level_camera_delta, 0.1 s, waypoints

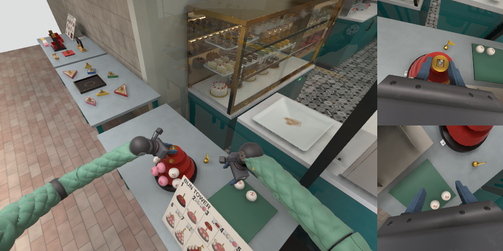R 177 769 472, -25 96 15, -21 -21 96, 72. L -94 769 630, 62 64 45, 58 0 -81, 39. Base. Camera 998, -1 69 72, 100 1 0

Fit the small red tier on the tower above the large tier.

R499500501500500500500 L500502500500501500517 B500500500
